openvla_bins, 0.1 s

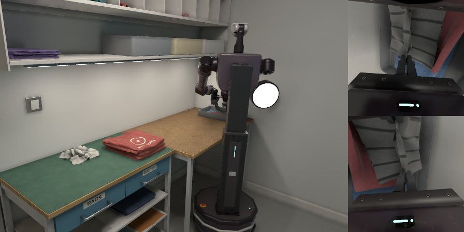R 538 -74 2583, 25 68 69, 45 -71 54, 5. L 437 -96 2627, 26 68 68, -46 71 -54, 3. Base. Camera 1517, 3 -96 -28

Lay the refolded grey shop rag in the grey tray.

128 128 128 128 128 128 8 128 128 127 128 128 128 0 128 128 128
